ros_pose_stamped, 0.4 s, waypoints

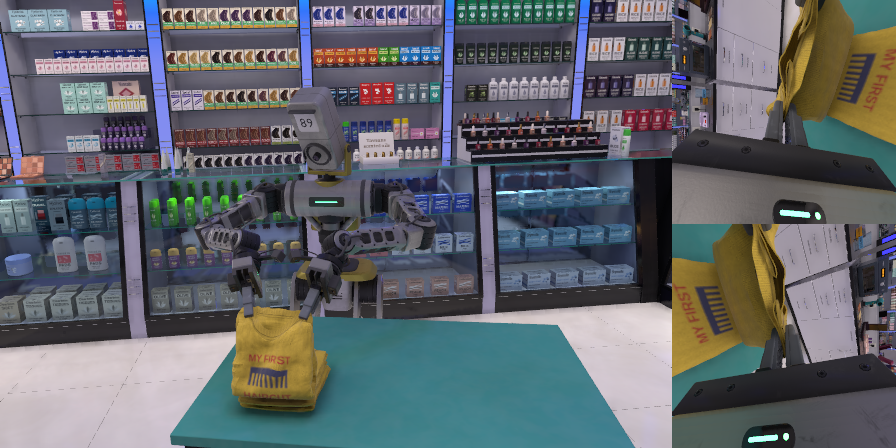R 710 -73 214, 78 27 -57, 59 1 81, 6. L 708 55 213, 78 -25 -57, -59 -1 -81, 5. Base. Camera 1729 302 679, -96 -16 -24, -16 99 -3
right_pose: {position: {x: 0.7102, y: -0.0733, z: 0.2138}, orientation: {x: 0.579, y: 0.670, z: 0.401, w: 0.234}}
right_gripper: {position: 0.0064}
left_pose: {position: {x: 0.7084, y: 0.0548, z: 0.2134}, orientation: {x: -0.588, y: 0.663, z: -0.399, w: 0.237}}
left_gripper: {position: 0.0054}
base: {forward: 0.0000, left: 0.0000, turn_left: 0.000}

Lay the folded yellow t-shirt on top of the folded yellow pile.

right_pose: {position: {x: 0.6867, y: -0.0734, z: 0.1967}, orientation: {x: 0.565, y: 0.665, z: 0.419, w: 0.251}}
right_gripper: {position: 0.0044}
left_pose: {position: {x: 0.6848, y: 0.0547, z: 0.1960}, orientation: {x: -0.575, y: 0.657, z: -0.414, w: 0.257}}
left_gripper: {position: 0.0025}
